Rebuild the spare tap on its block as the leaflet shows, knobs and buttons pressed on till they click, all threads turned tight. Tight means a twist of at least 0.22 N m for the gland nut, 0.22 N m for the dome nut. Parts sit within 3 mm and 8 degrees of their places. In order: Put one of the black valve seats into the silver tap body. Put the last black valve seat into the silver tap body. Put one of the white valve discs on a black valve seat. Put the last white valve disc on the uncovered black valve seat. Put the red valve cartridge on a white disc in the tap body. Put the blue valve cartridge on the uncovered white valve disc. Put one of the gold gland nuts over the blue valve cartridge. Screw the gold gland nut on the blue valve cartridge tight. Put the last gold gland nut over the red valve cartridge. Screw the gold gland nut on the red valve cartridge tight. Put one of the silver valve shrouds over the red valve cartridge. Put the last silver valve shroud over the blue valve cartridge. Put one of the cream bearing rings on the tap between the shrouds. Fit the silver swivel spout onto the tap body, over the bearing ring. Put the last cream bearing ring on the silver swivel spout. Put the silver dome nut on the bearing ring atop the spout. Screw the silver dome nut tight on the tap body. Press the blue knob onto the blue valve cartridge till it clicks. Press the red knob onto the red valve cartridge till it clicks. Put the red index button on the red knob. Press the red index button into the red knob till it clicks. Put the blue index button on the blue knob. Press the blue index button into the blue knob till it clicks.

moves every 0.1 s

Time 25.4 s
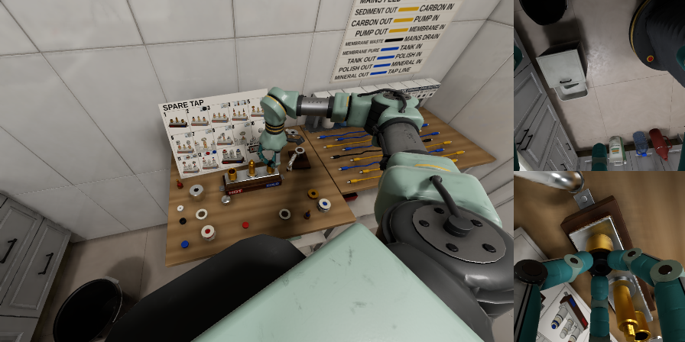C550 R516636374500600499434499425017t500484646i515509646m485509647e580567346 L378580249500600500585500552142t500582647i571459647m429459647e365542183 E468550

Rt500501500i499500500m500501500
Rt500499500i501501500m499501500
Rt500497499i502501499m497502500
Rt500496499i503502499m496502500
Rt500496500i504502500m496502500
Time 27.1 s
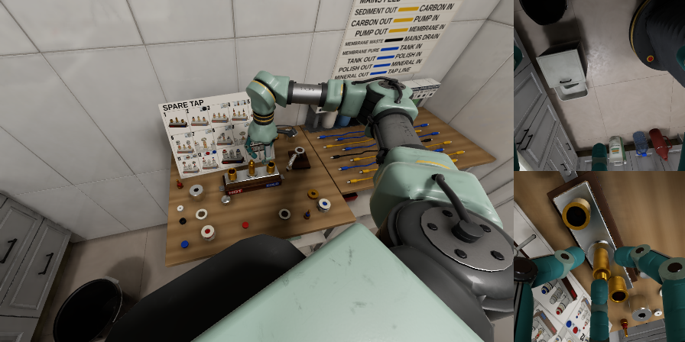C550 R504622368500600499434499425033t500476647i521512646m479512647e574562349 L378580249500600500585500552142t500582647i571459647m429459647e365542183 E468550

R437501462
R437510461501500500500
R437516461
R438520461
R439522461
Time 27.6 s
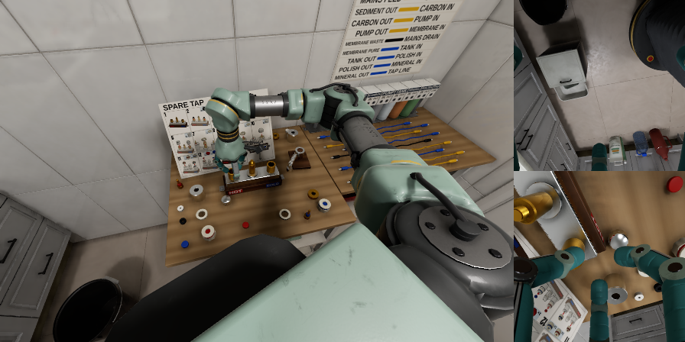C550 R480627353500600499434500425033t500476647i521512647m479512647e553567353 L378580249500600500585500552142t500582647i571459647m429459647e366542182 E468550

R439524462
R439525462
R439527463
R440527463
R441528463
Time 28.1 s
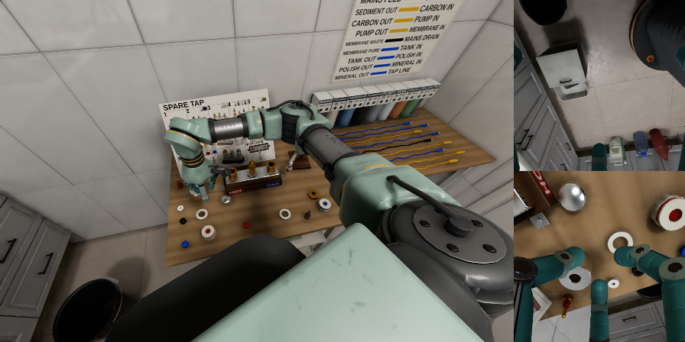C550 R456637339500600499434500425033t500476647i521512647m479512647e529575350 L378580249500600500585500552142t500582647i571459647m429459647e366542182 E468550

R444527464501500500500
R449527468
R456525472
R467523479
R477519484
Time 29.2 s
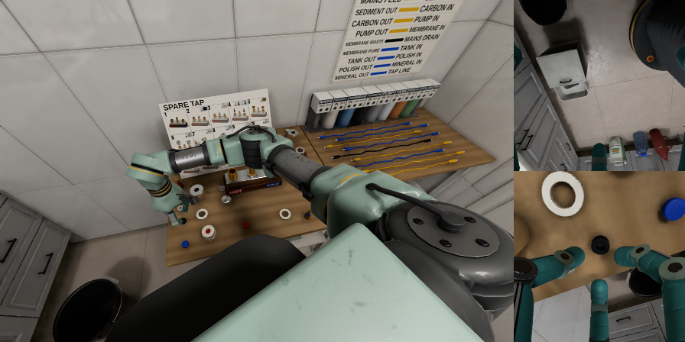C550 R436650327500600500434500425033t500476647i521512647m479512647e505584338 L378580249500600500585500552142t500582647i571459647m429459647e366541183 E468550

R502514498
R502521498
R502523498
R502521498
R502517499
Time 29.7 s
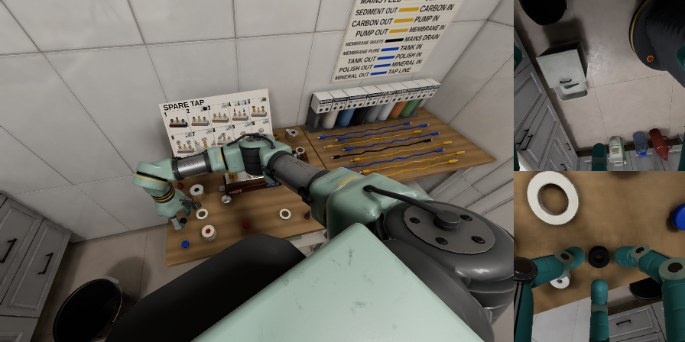C550 R436658326500600500434500425033t500476647i521512647m479512647e505589336 L378580249500600500585500552142t500582647i571459647m429459647e366541183 E468550

R502511499
hold
hold
Rt500505500i496498500m504498500
Rt500506500m505497500
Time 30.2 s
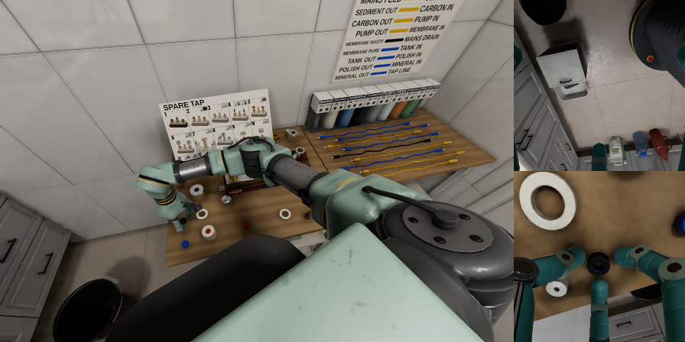C550 R436660326500600500434500425029t500478647i520511647m480511647e505590335 L378580249500600500585500552142t500582647i571459647m429459647e366541183 E468550

Rt500506500i496498500
Rt500506500i496498500m505497500
Rt500506500i496498500m505497500
Rt500506500i496498500m505497500
Rt500502499i498499499m503499499
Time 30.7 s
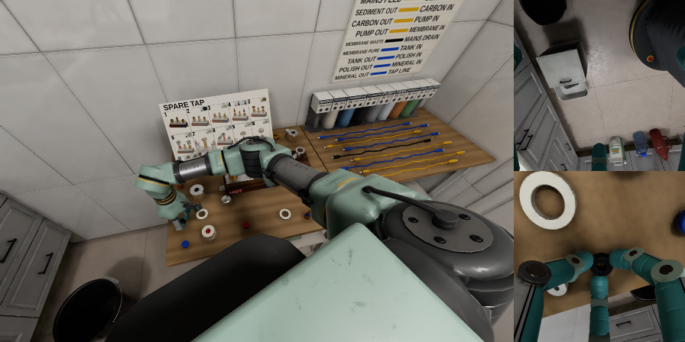C550 R436660327500600500434500425018t500485648i516510647m485509648e505590336 L378580249500600500585500552142t500582647i571459647m429459647e366541183 E468550

Rt500505497i493496496m507496496
hold
Ri494496497
Rt500504498m505497497
hold
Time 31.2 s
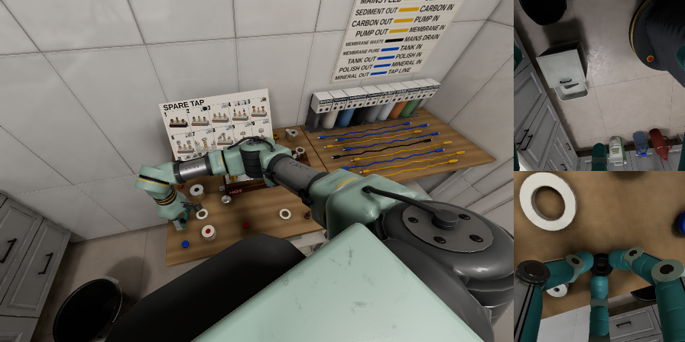C550 R436660326500600500434500425017t500485647i516509646m486508646e505590335 L378580249500600500585500552142t500582647i571459647m429459647e366541183 E468550

hold
R502490500
R504482503
R513472511
R523466520
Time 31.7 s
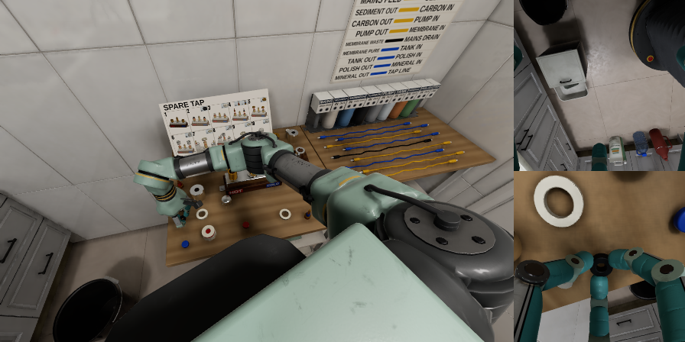C550 R437656328500600500434500425017t500485647i516509646m486508646e506588337 L378580249500600500585500552142t500582647i571459647m429459647e366541183 E468550

R535463530
R542462537
R548463541
R549464543m505498498
R550465544
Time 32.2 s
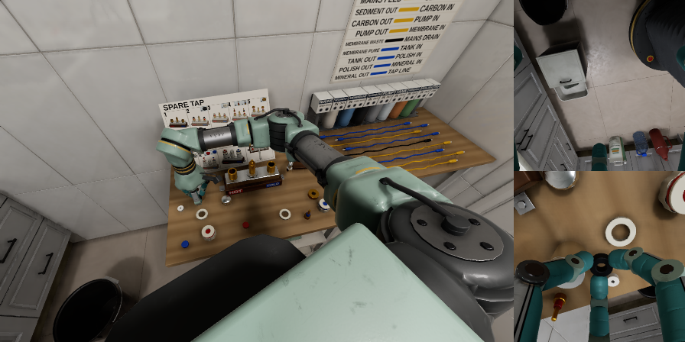C550 R453642342500600500434500425017t500485647i516509646m486508646e521579347 L378580249500600500585500552142t500582647i571459647m429459647e366541183 E468550

R551467544
R550468544
R550471543
R546475540
R541480535
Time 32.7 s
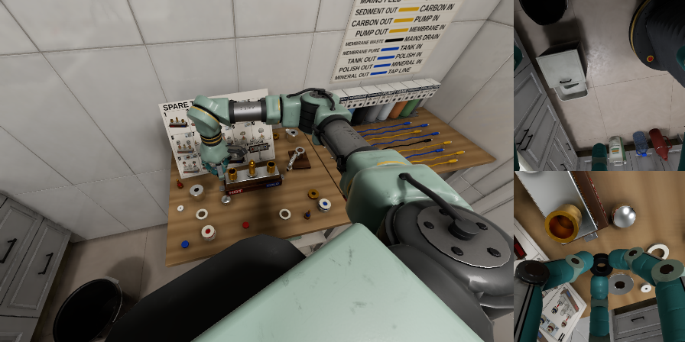C550 R471631359500600500434500425017t500485647i516509646m486508646e540569353 L378580249500600500585500552142t500582647i571459647m429459647e366542182 E468550

R532488528
R524495521
R515500513
R509501506
hold
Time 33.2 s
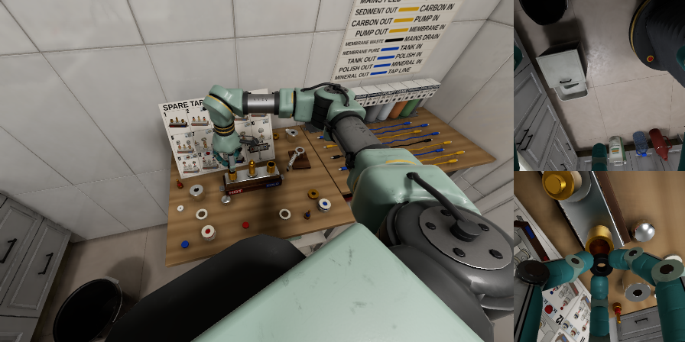C550 R478630366500600500434500425017t500485647i516509646m486508646e548567353 L378580249500600500585500552142t500582647i571459647m429459647e366542182 E468550

hold
hold
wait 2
R501501500
R501505500
R501512500
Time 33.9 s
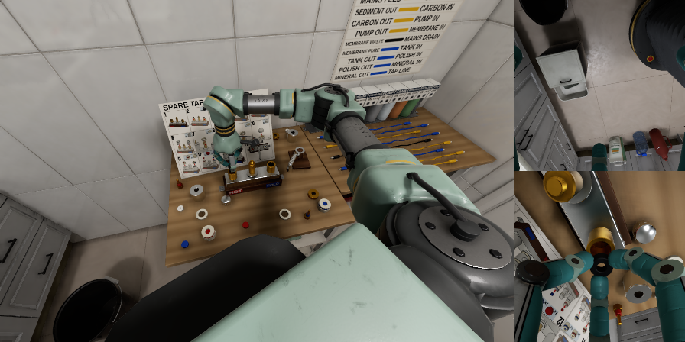C550 R479631366500600500434500425017t500485647i516509646m486508646e548567353 L378580249500600500585500552142t500582647i571459647m429459647e366542182 E468550

R501517500
R502516499
R502512499
hold
R501502500
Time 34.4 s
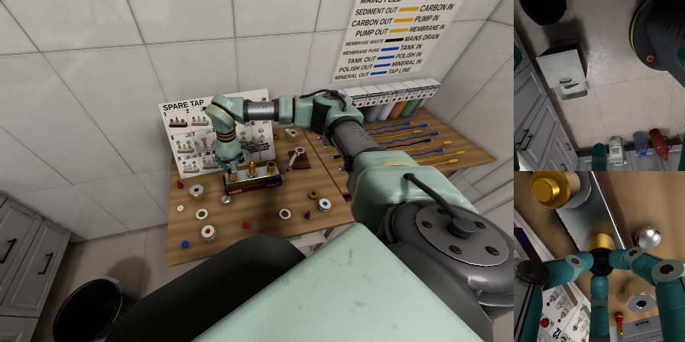C550 R479636366500600500434500425017t500485647i516509646m486508646e548570353 L378580249500600500585500552142t500582647i571459647m429459647e366542182 E468550

hold
hold
Ri493497497m505499498
hold
hold
R502500500
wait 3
R503500500
hold
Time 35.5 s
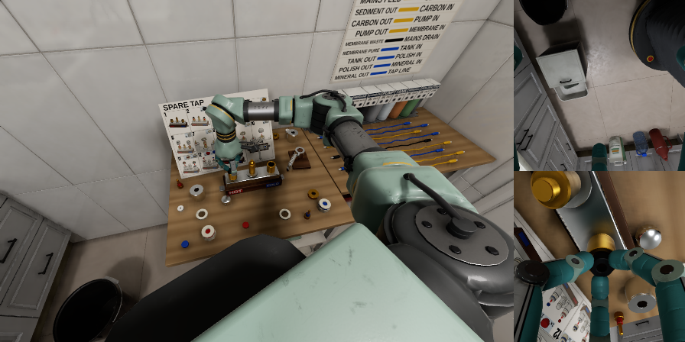C550 R479636366500600500434500425017t500485646i516510646m486509646e548570353 L378580249500600500585500552142t500582647i571459647m429459647e366542183 E468550

hold
hold
hold
Rt500502499i497498498m502499499
Rt500499500i499500500m501500500
Rt500498500i501501500m499501500
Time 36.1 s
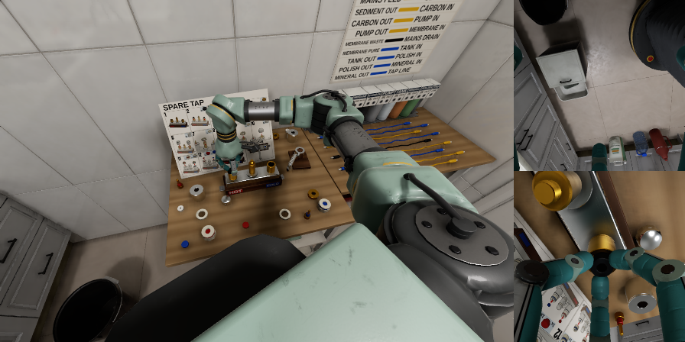C550 R479636366500600500434500425018t500484647i516510646m486509646e548570353 L378580249500600500585500552142t500582647i571459647m429459647e366542183 E468550

Rt500497500i502501500m497502500
Rt500496500i504502500m496502500
Rt500494500i505503500m495503500
R501499499i506503501m494503501
Ri503501500m494502501
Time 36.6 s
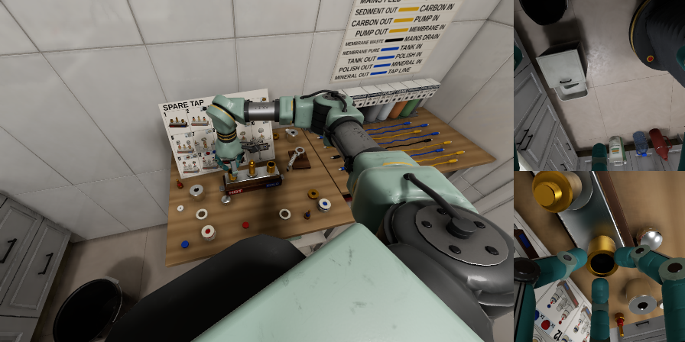C550 R479636366500600500434500425031t500478647i521513647m480512646e548571352 L378580249500600500585500552142t500582647i571459647m429459647e366542182 E468550

Ri499499500m498500500
hold
Rm501499500
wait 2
R497492497500497501500
R490487493500493501500t500498500i501501500m499501500
R475488485500488500500
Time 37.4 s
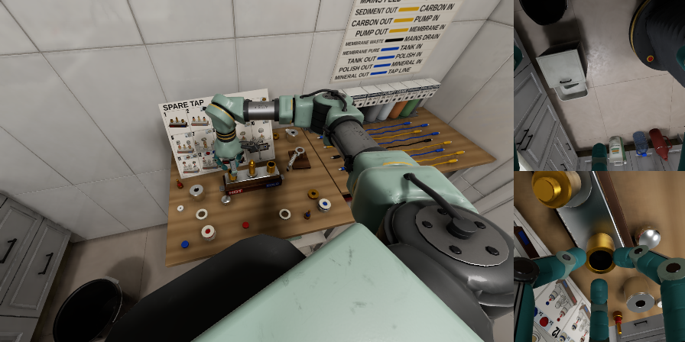C550 R478635365500600500436500423030t500477647i520512646m480512647e548570353 L378580249500600500585500552142t500582647i571459647m429459647e366542182 E468550

R461495477500483500500
R448505469500479500500
R441512465500477500500
R438516463500476500500
R438519463500475500500
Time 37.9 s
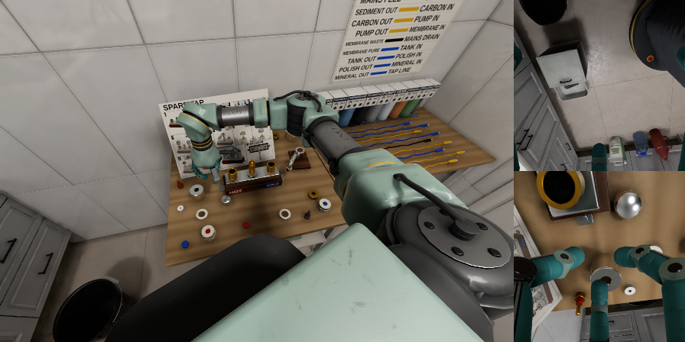C550 R460636355500600500458500409033t500475647i521512646m479512647e530570351 L378580249500600500585500552142t500582647i571459647m429459647e366542182 E468550

R439521464500475501500
R441522465500476501500
R447522468500478501500
R454522472501481501500
R466520479501485501500
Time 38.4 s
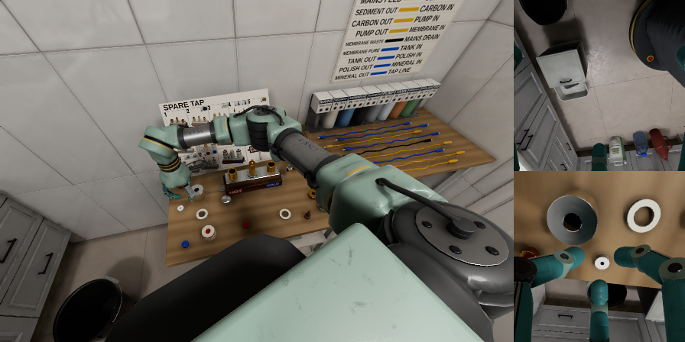C550 R438645343500600500487500401033t500475647i521512646m479512647e508575343 L378580249500600500585500552142t500582647i571459647m429459647e366541183 E468550

R476519485501488501500
R487513492
hold
hold
R501499499500499500500
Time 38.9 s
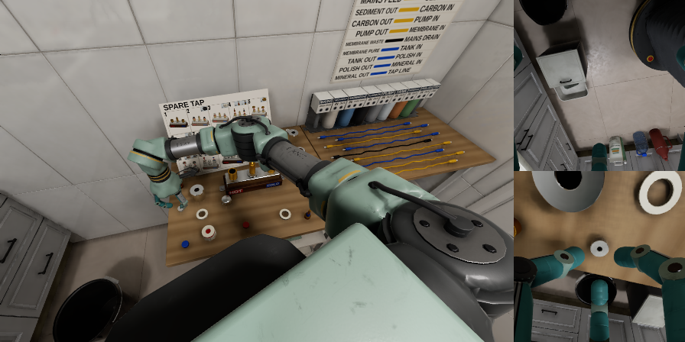C550 R431650339500600500498500400033t500475647i521512646m479512647e501577339 L378580249500600500585500552142t500582647i571459647m429459647e366541183 E468550

hold
hold
hold
R501506499
R501514500
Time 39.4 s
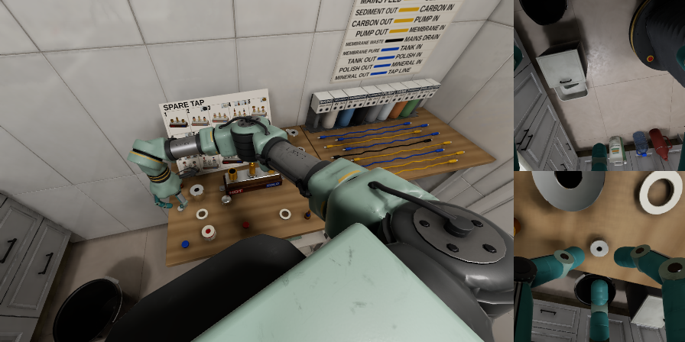C550 R431651339500600500498500400033t500475647i521512646m479512647e501577338 L378580249500600500585500552142t500582647i571459647m429459647e366541183 E468550

R501521500
R501523500
R501520499
R501517499
R502511499
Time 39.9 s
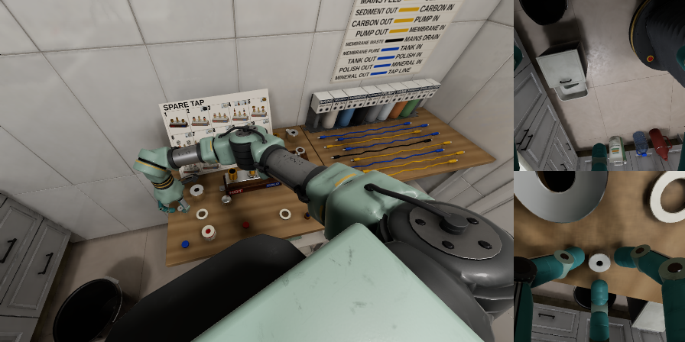C550 R431659339500600500498500400033t500475647i521512646m479512647e500582336 L378580249500600500585500552142t500582647i571459647m429459647e366541183 E468550

hold
hold
Rt500504500i497498500m504498500
Rt500505500i496497500
Rt500505500m504497500
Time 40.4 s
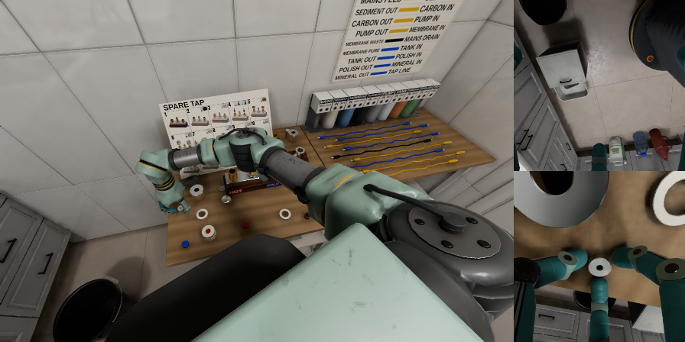C550 R431660339500600500498500400026t500479647i518511647m482511647e500583335 L378580249500600500585500552142t500582647i571459647m429459647e366541183 E468550

Rt500505500i496498500m504497500
Rt500505500i496498500m504497500
Rt500505500i496498500m505498500
Rt500503500i496497500m505498500
Rt500503498i497498498m503498498
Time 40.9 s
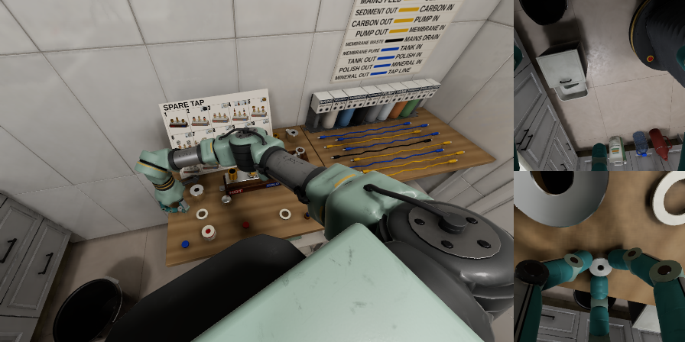C550 R431660339500600500498500400018t500484647i515509648m485508648e500583336 L378580249500600500585500552142t500582647i571459647m429459647e366541183 E468550

Rt500505497i494496496m506497496
hold
Rt500504498i494497497m505497497
Rm505497498
hold
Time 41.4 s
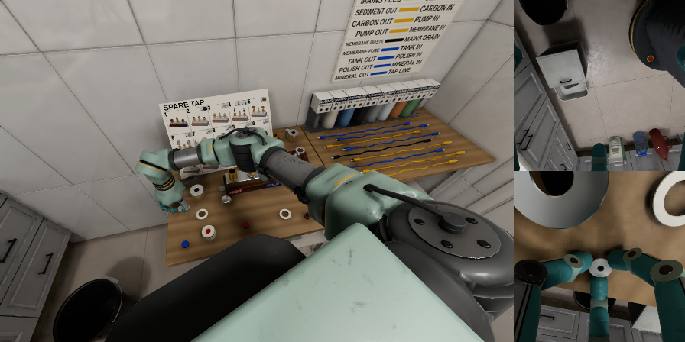C550 R431661339500600500498500400017t500484646i515509646m485508646e500583335 L378580249500600500585500552142t500582647i571459647m429459647e366541183 E468550

hold
R502489500
R504478501
R512464504
R522455509
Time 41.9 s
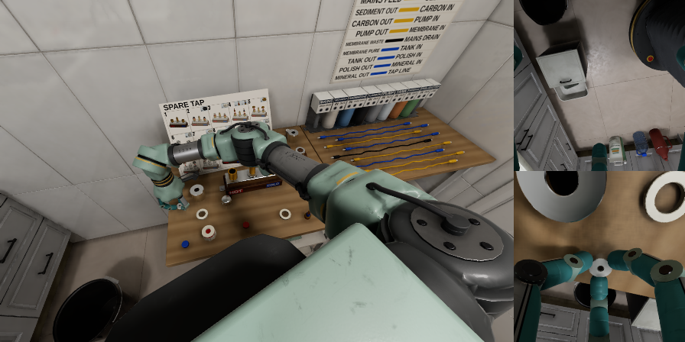C550 R432654340500600500498500400017t500484646i515509646m485508646e501581337 L378580249500600500585500552142t500582647i571459647m429459647e366541183 E468550

R537452514
R549452519
R558457523
R564461525
R566466527
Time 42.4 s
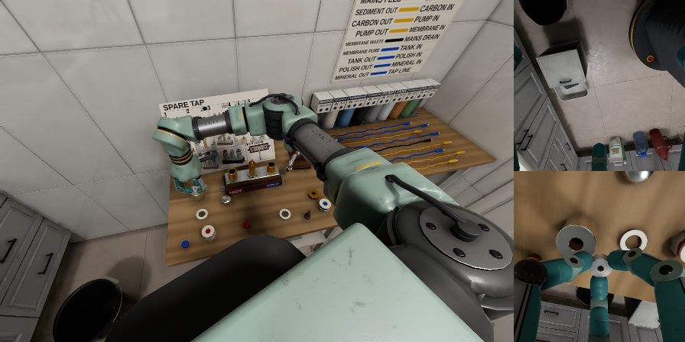C550 R451638347500600501498501400017t500484646i515509646m485508646e519570349 L378580249500600500585500552142t500582647i571459647m429459647e366541183 E468550

R568468527e564483517
R569471528e566483513
R570474527
R571476528
R571478528
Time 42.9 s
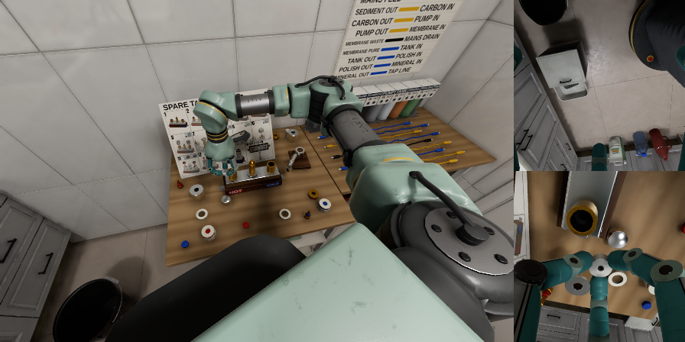C550 R477628358500600500498500400017t500484646i515509646m485508646e545562354 L378580249500600500585500552142t500582647i571459647m429459647e366541182 E468550

R571480529
R571483529
R571487529
R570493528
R564502525
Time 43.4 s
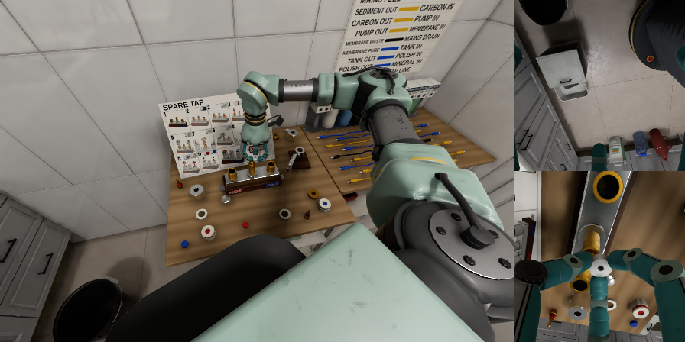C550 R503622369500600500498500400017t500484646i515509646m485508646e569557351 L378580249500600500585500552142t500582647i571459647m429459647e366542182 E468550

R554511521
R539518515
R524521509
R512516504
R505510501
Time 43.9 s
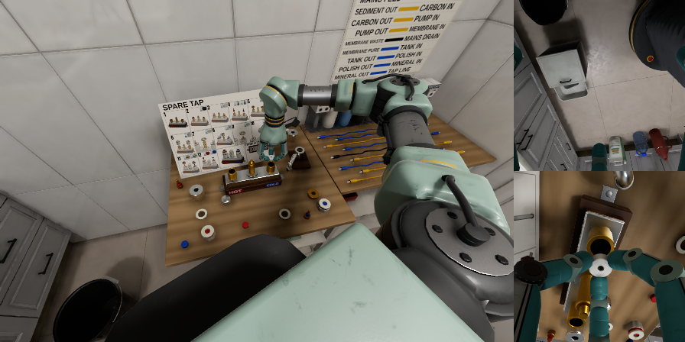C550 R515629374500600500499500400017t500484646i515509646m485508646e580559347 L378580249500600500585500552142t500582647i571459647m429459647e365541182 E468550

hold
Ri495496498m506498498
hold
hold
R501502499
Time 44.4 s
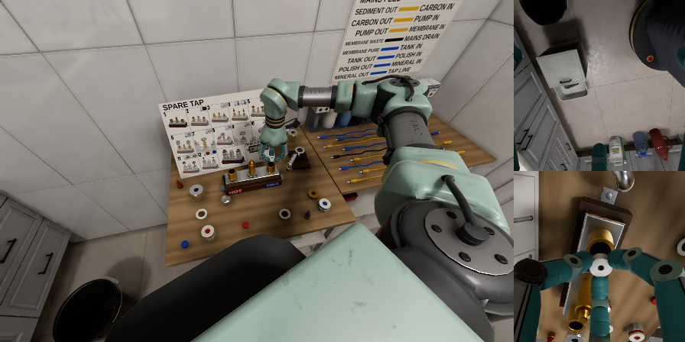C550 R516630374500600500498500400017t500484646i516509647m486509647e580560347 L378580249500600500585500552142t500582647i571459647m429459647e365541183 E468550

R501505499
R501512499
R500516499
R500516499
R500512499
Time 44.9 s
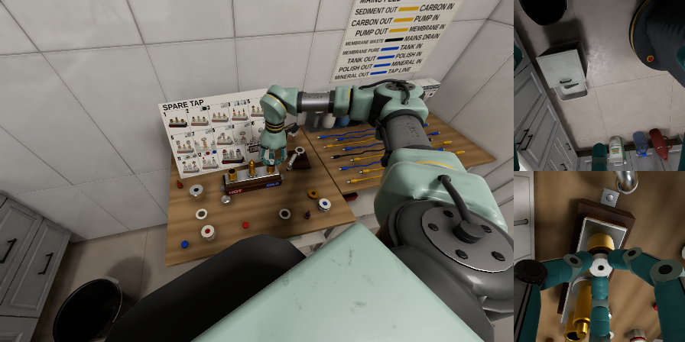C550 R516635374500600500498500400017t500484646i516508647m486509647e580562347 L378580249500600500585500552142t500582647i571459647m429459647e365541182 E468550

hold
hold
hold
hold
Ri493497497m504497498
Rt500502500i497499499m502498499
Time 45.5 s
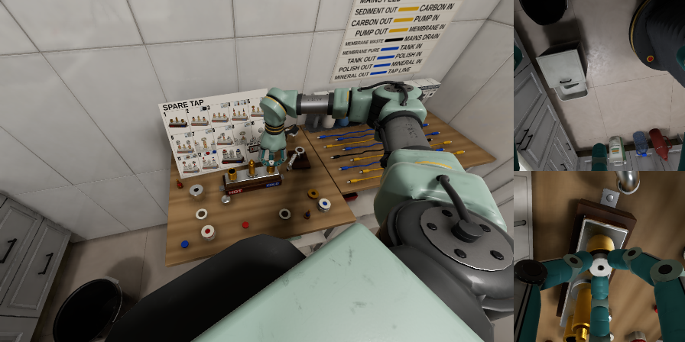C550 R516636374500600500498500400017t500484646i516508647m486508646e579563347 L378580249500600500585500552142t500582647i571459647m429459647e365541183 E468550

Rt500501500i500500501m500501500
Rt500499500i501501500m499501500
Rt500497499i503502500m498502500
Rt500496500i504502500m497502500
Rt500495500i505503500m495503500
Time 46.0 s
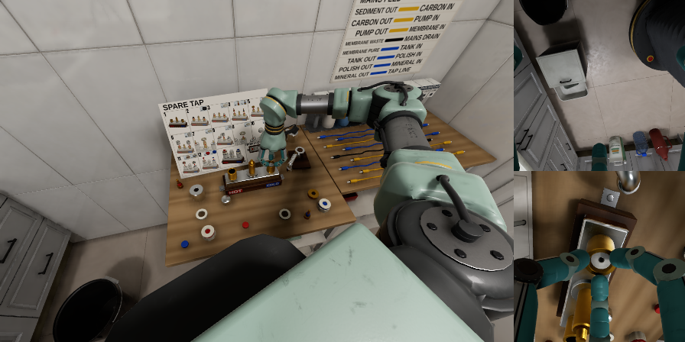C550 R515636374500600500498500400023t500480646i518510647m484510646e579563347 L378580249500600500585500552142t500582647i571459647m429459647e365541183 E468550

Ri503502500m494503500
Ri501501500m496502500
Rm499500500
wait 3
R505490499
R511482499t500495500i503502500m496502500
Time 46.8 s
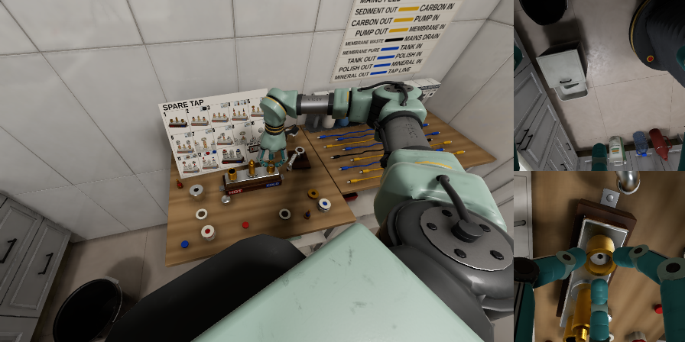C550 R516636374500600500498500400030t500477647i520511647m480511646e580563347 L378580249500600500585500552142t500582647i571459647m429459647e365541182 E468550

R526476500t500487500i511506500m489506500
R542475500t500485500i513508500m487508500
R558477501
R567479500
R572482501t500498500
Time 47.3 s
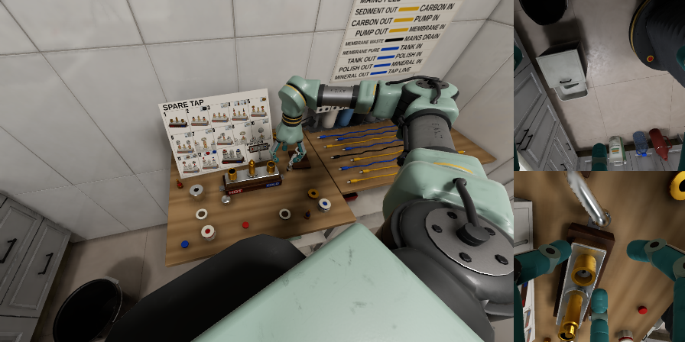C550 R531627375500600500498500400060t500462647i533519647m467519646e593558341 L378580249500600500585500552142t500582647i571459647m429459647e365541182 E468550

R573484500
R573486500
R571488500
R565492500
R557495500
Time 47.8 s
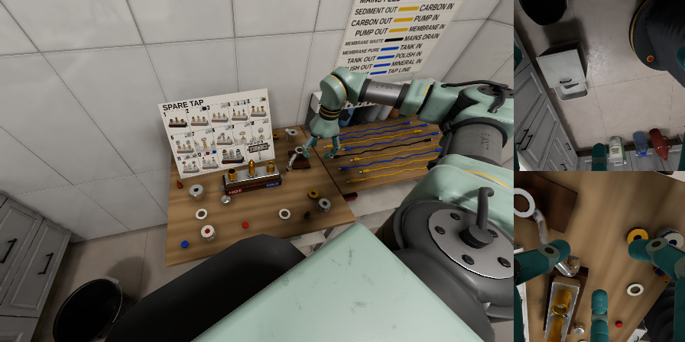C550 R558623375500600500498500400061t500461647i534519647m467520646e610555328 L378580249500600500585500552142t500582647i571459647m429459647e365541183 E468550

R545501500
R532505500
R520506500
hold
hold
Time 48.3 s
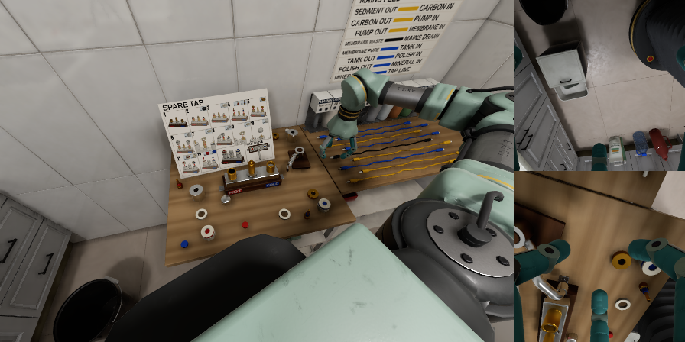C550 R570624376500600500498500400061t500461647i534519647m467520646e615554322 L377580249500600500585500552142t500582647i571459647m429459647e365541183 E468550

R501499498
hold
hold
hold
B498497506
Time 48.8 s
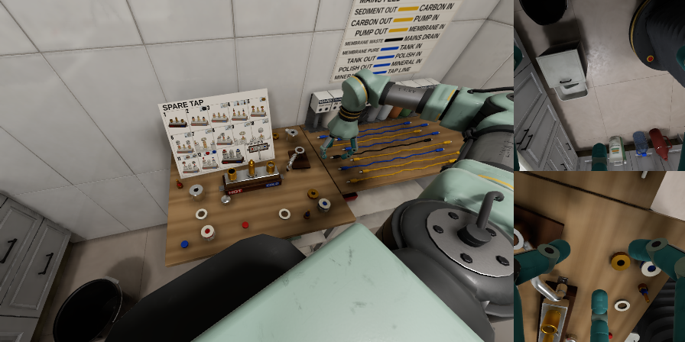C550 R571624375500600500498500400061t500461647i534519647m467520646e615554322 L377580249500600500585500552142t500582647i571459647m429459647e365541183 E468550

B494492516
B489486528
B485480539
B481474550
B478469559
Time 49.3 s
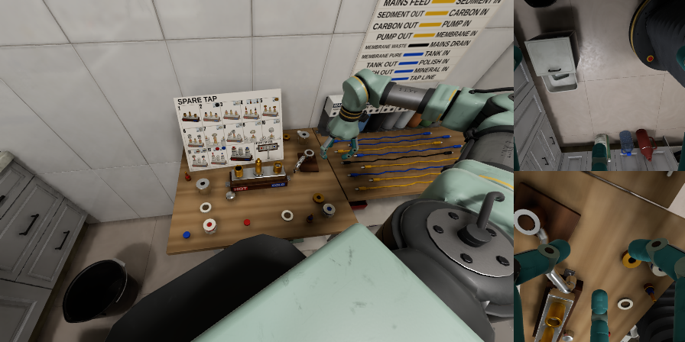C550 R571624375500600500498500400061t500461647i534519647m467520646e617554319 L378580249500600500585500552142t500582647i571459647m429459647e363541186 E468550

B475464567
B473461574
B472458580
B471456584
B470455585
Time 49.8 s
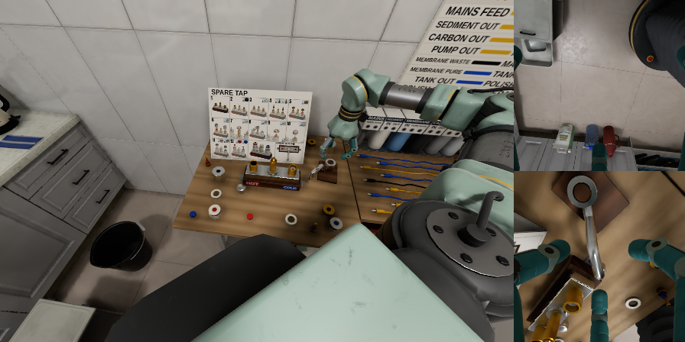C550 R571624375500600500498500400061t500461647i534519647m467520646e616554319 L378580249500600500585500552142t500582647i571459647m429459647e361541188 E468550

B469455585
B470456583
B472458579
B474461574
B476465567
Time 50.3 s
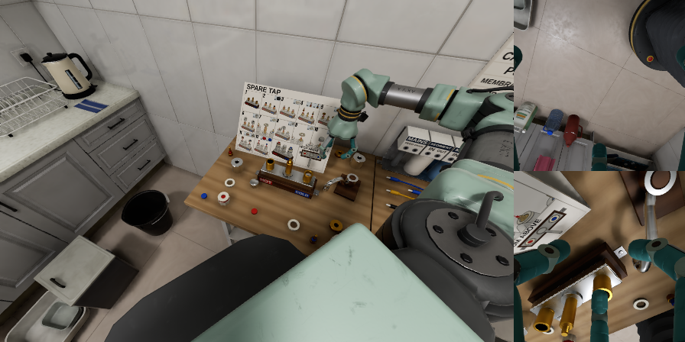C550 R570624376500600500498500400061t500461647i534519647m467520646e615555320 L377579249500600500585500552142t500582647i571459647m429459647e361542187 E468550

B478469559
B482475549
B486480538
B490486527
B494492515
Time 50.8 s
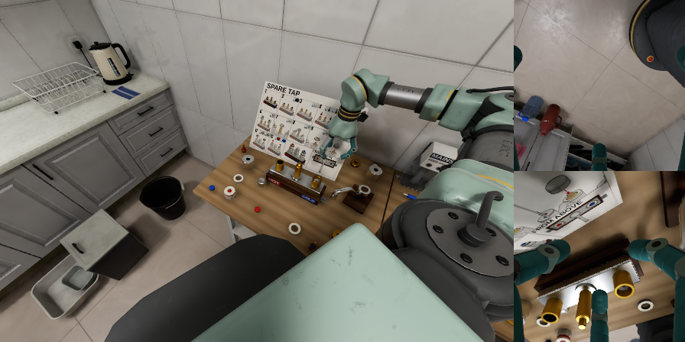C550 R570624376500600500498500400061t500461647i534519647m467520646e614555322 L377579249500600500585500552142t500582647i571459647m429459647e363542184 E468550

hold
hold
R499498499
hold
hold
